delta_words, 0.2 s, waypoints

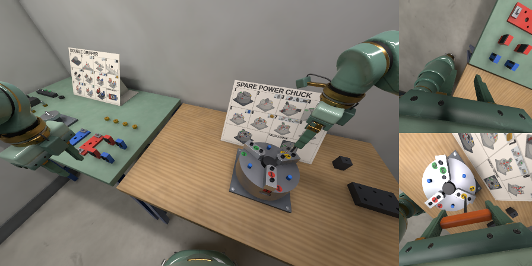R 322 297 275, 0 100 1, 70 -1 71, 89. L -373 342 200, 0 100 -1, 18 1 98, 42. Base. Camera 538, 0 72 69, 100 0 0

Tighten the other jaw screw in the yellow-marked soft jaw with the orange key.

R left 6 down 2 ccw 28 close 11 L right 0 B500500500
